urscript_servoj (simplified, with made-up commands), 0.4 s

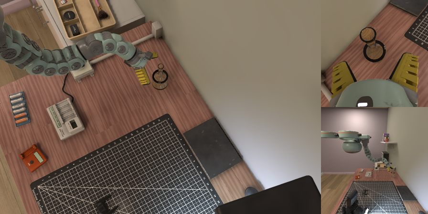R joints -11 7 4 21 -20 -24 -137, 712 -50 949, 57 -36 -74, -53 -85 0, 87. Torso joints 757. Camera 507 -674 2144, 15 36 -92, 95 -32 3
servoj([-0.1902, 0.1168, 0.0702, 0.3683, -0.3565, -0.4241, -2.3909])
rq_move(0)
set_torso([0.757])

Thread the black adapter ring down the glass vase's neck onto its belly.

servoj([-0.2738, 0.0622, 0.0616, 0.4705, -0.4073, -0.5158, -2.4003])
set_torso([0.758])
